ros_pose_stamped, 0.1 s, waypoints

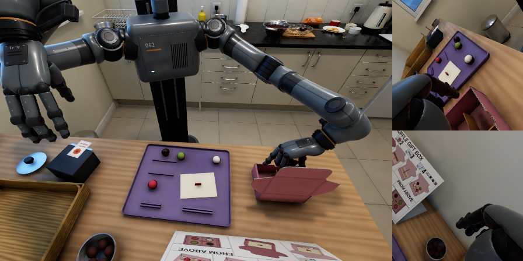R 538 -280 1239, 0 0 -100, 100 0 0, 96, tips 17 -13 122, 29 106 123, 6 107 125, -18 107 121. L 652 283 959, 18 -11 -98, 36 93 -4, 71, tips 17 13 122, 29 -105 124, 6 -44 76, -13 -40 66. Camera 884 -88 1481, -66 18 -73, 27 96 -1
right_pose: {position: {x: 0.5383, y: -0.2798, z: 1.2394}, orientation: {x: -0.707, y: -0.707, z: 0.000, w: 0.000}}
right_gripper: {position: 0.0960}
right_thumb: {thumb_x: 0.0168, thumb_y: -0.0127, thumb_z: 0.1219}
right_index: {index_x: 0.0291, index_y: 0.1060, index_z: 0.1235}
right_middle: {middle_x: 0.0056, middle_y: 0.1070, middle_z: 0.1246}
right_ring: {ring_x: -0.0180, ring_y: 0.1068, ring_z: 0.1211}
left_pose: {position: {x: 0.6522, y: 0.2831, z: 0.9591}, orientation: {x: 0.181, y: 0.977, z: -0.039, w: 0.101}}
left_gripper: {position: 0.0709}
left_thumb: {thumb_x: 0.0171, thumb_y: 0.0129, thumb_z: 0.1219}
left_index: {index_x: 0.0290, index_y: -0.1052, index_z: 0.1238}
left_middle: {middle_x: 0.0056, middle_y: -0.0438, middle_z: 0.0759}
left_ring: {ring_x: -0.0131, ring_y: -0.0401, ring_z: 0.0662}

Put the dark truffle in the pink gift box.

right_pose: {position: {x: 0.5384, y: -0.2798, z: 1.2394}, orientation: {x: -0.707, y: -0.707, z: 0.000, w: 0.000}}
left_pose: {position: {x: 0.6480, y: 0.2722, z: 0.9655}, orientation: {x: 0.182, y: 0.977, z: -0.039, w: 0.102}}
left_gripper: {position: 0.0644}
left_thumb: {thumb_x: 0.0171, thumb_y: 0.0096, thumb_z: 0.1230}
left_index: {index_x: 0.0290, index_y: -0.1022, index_z: 0.1248}
left_middle: {middle_x: 0.0056, middle_y: -0.0442, middle_z: 0.0745}
left_ring: {ring_x: -0.0132, ring_y: -0.0404, ring_z: 0.0660}
